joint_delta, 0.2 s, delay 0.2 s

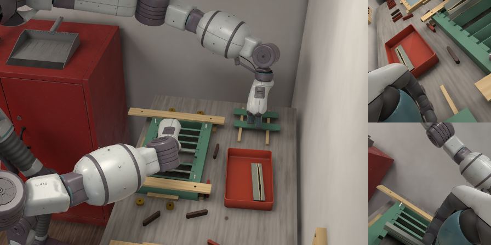R joints 79 42 -76 94 127 -46 -74, 647 10 99, -3 46 -89, -6 89 46, 1, tips 22 33 155, 28 53 145, 8 55 143. L joints 96 27 -87 43 107 -71 -76, 891 247 55, -1 23 -97, -8 97 23, 37, tips 17 6 153, 29 -50 140, 7 -53 138. Torso joints 496. Base. Camera 986 -1156 1167, -19 76 -63, 97 24 -1

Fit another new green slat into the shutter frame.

R501500499502499501502499t501508499i500496498m499497498 L477457513422498503462501t500500500i500500500m500500500 B500500500
